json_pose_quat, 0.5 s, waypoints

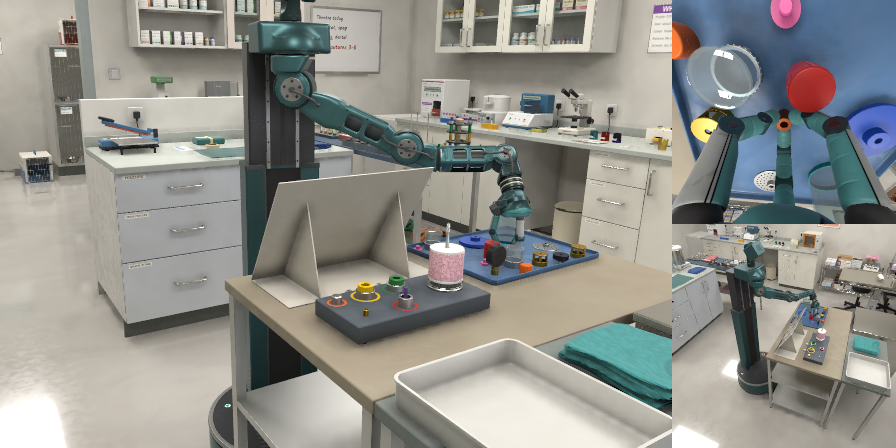R 390 512 30, 0 -1 -100, -100 9 0, 14, tips 0 -14 153, 13 8 153, -13 8 153. Base. Camera 1700 -431 508, -91 31 -26, 32 95 1
{"arm": {"position": [0.390, 0.512, 0.030], "rotation": [0.002, 0.674, -0.738, 0.004], "gripper": 0.014, "thumb": [0.000, -0.014, 0.153], "index": [0.013, 0.008, 0.153], "middle": [-0.013, 0.008, 0.153]}, "base": [0.000, 0.000, 0.000]}

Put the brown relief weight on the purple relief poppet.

{"arm": {"position": [0.390, 0.511, 0.064], "gripper": 0.000, "thumb": [0.000, -0.008, 0.150], "index": [0.005, 0.003, 0.148], "middle": [-0.005, 0.002, 0.148]}}
